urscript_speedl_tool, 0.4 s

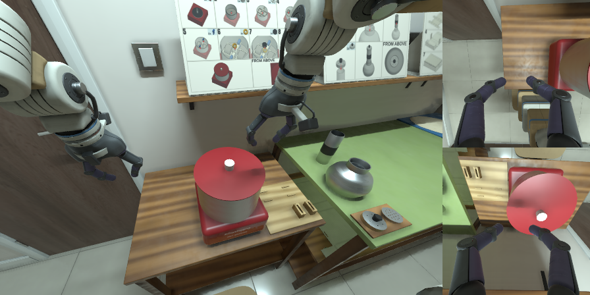R 116 222 315, -6 97 25, -97 0 -24, 45, tips 0 -31 146, 0 31 147. L -254 290 255, -8 97 23, 96 2 27, 35, tips 0 26 146, 0 -26 147. Base. Head -14 38. Camera 615, 0 62 79, 100 0 0

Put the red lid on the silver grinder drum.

halt
